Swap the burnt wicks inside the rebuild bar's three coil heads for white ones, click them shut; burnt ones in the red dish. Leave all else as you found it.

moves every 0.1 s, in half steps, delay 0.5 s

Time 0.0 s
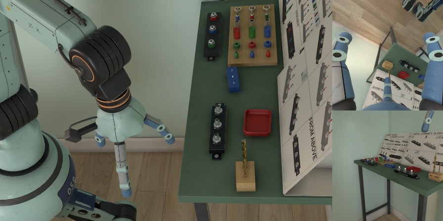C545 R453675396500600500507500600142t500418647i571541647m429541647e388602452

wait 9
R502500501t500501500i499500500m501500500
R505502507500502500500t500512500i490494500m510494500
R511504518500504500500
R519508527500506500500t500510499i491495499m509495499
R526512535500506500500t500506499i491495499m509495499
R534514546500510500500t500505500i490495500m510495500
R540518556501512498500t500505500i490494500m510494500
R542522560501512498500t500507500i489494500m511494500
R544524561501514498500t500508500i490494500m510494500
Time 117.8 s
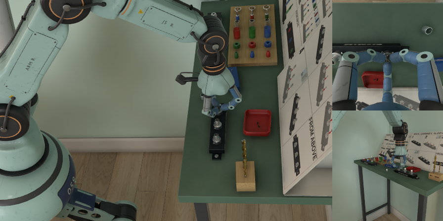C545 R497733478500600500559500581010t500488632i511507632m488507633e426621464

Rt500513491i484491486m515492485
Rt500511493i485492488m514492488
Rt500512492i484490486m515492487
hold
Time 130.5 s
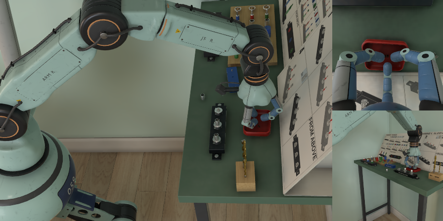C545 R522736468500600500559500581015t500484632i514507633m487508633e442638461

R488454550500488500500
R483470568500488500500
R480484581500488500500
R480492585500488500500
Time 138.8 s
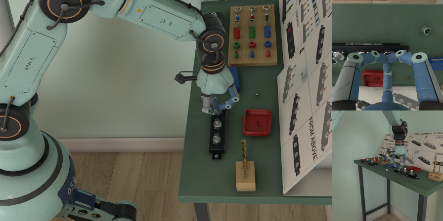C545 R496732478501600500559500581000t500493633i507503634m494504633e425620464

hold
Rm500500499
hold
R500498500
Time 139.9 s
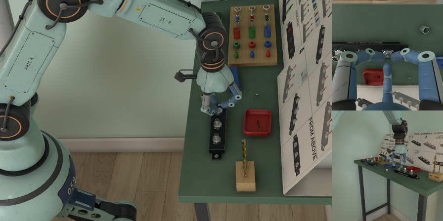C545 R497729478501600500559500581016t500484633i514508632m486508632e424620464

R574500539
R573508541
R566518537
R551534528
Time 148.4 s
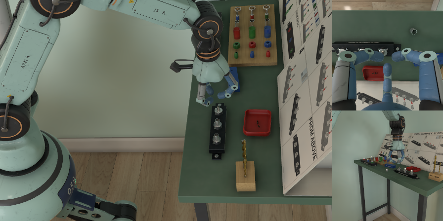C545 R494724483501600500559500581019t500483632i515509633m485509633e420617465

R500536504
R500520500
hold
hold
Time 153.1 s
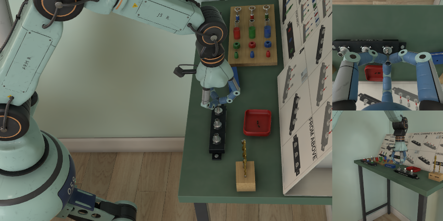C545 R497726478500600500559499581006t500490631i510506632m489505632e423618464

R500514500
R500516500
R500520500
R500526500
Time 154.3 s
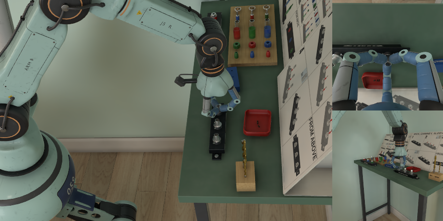C545 R496733478501600501559499581007t500490630i510507631m489505631e426621464

R500498500
R500494500
R500486500t500498501i502501501m499501501
R500476500m499502501
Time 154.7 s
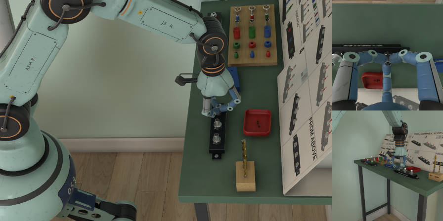C545 R496733478500600500559499581007t500489631i510507631m489505631e426621464

R500464500t500493501i506503501m494504501
R498450499t500490501i509505501m491506501
R498440499t500491501
R500426500
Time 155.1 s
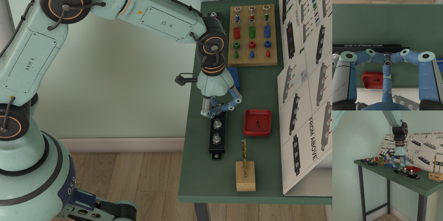C545 R496733478500600500559499581014t500485631i513508631m486507631e426621464

R500420500
R500432500i501500500
R500452500
R500476500
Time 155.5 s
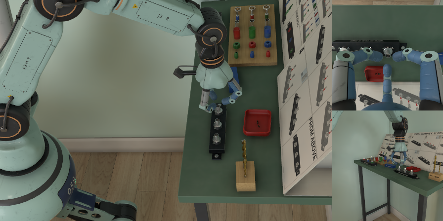C545 R496725478500600500559499581027t500478632i518511632m481510632e422618464

R500494500
hold
hold
R500500500
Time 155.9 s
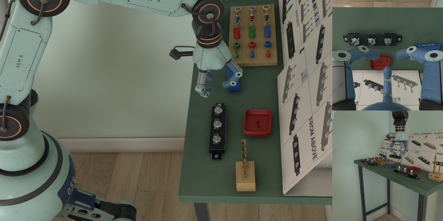C545 R496709478501600501559499581037t500473633i523513633m477513633e416614463

hold
hold
hold
hold
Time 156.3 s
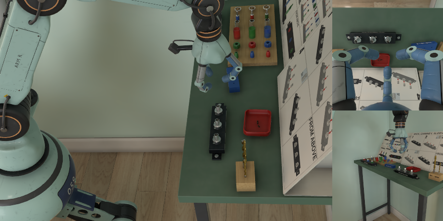C545 R496706478500600500559499581037t500473633i523513633m477513633e416613463

hold
hold
hold
hold
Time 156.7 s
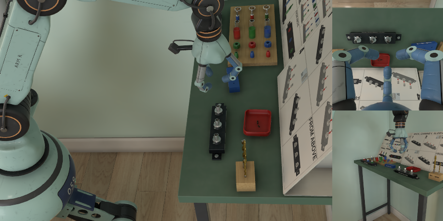C545 R496706478500600500559499581037t500473633i523513633m477513633e416613463

hold
hold
hold
hold
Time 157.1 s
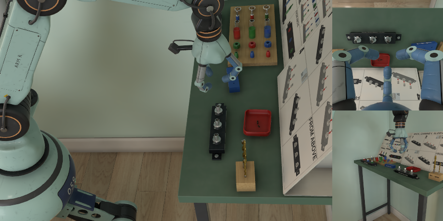C545 R496706478500600500559499581037t500473633i523513633m477513633e416613463

done
